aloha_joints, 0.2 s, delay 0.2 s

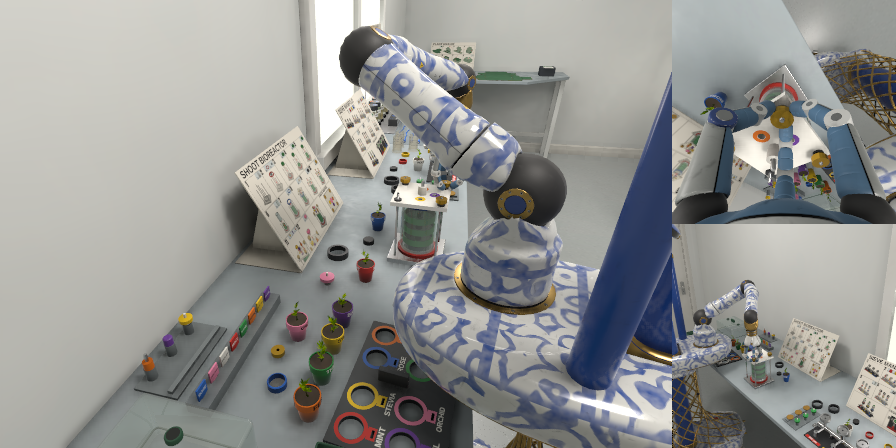R joints 7 59 -84 114 63 73 122, 242 -369 194, 0 0 -100, -55 84 0, 21, tips 0 -20 146, 15 7 146, -15 12 147. Torso joints 593. Base. Camera 60 607 602, 40 -78 -48, -89 -45 -2
[0.119, 1.027, -1.465, 1.989, 1.101, 1.274, 2.128, 0.15, 0.000, -0.020, 0.146, 0.015, 0.007, 0.146, -0.015, 0.012, 0.147, 0.593, 0.000, 0.000, 0.000]

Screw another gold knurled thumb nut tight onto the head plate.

[0.121, 1.027, -1.464, 1.988, 1.102, 1.274, 2.128, 0.17, 0.000, -0.022, 0.146, 0.016, 0.009, 0.146, -0.017, 0.012, 0.147, 0.593, 0.000, 0.000, 0.000]
